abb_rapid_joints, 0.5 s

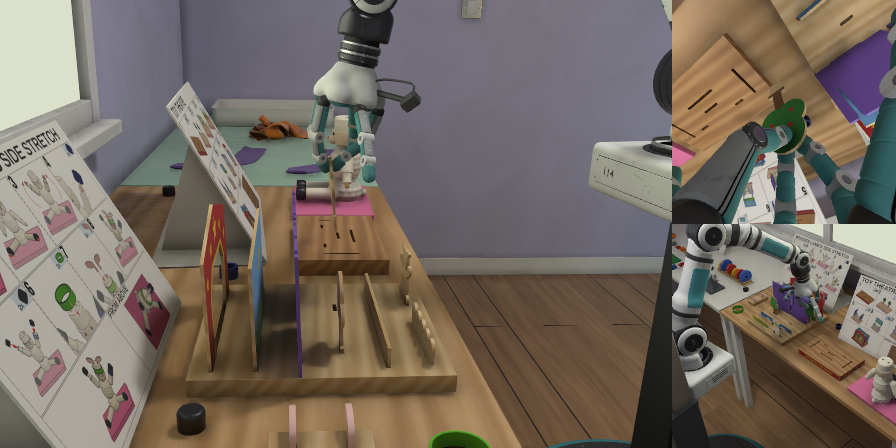R joints 12 18 108 2 43 -5, 597 -104 191, 20 -2 -98, 97 -14 20, 4, tips 0 -1 144, 112 -36 129, 7 13 147, -6 13 147, -112 -36 129. Torso joints 595. Base. Camera 812 851 399, -21 -93 -30, -98 22 2
MoveAbsJ [11.7,18.2,107.9,1.9,42.6,-4.6], vmax, fine, tool0;
g_MoveTo 3.8;
Set_thumb [0.0,-0.8,143.6];
Set_index [111.9,-36.2,129.3];
Set_middle [6.5,12.9,147.2];
Set_ring [-6.5,12.9,147.2];
Set_little [-111.8,-36.2,129.3];
Set_torso [594.8];
Set_base [0.0,0.0,0.0];

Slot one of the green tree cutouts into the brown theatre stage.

MoveAbsJ [25.2,20.3,106.4,6.5,40.0,-20.9], vmax, fine, tool0;
g_MoveTo 0.0;
Set_thumb [0.0,20.8,125.7];
Set_index [112.1,-36.2,129.0];
Set_middle [0.6,-1.3,138.9];
Set_ring [-0.5,-1.3,138.9];
Set_little [-112.1,-36.2,129.0];
Set_base [0.0,0.2,0.0];
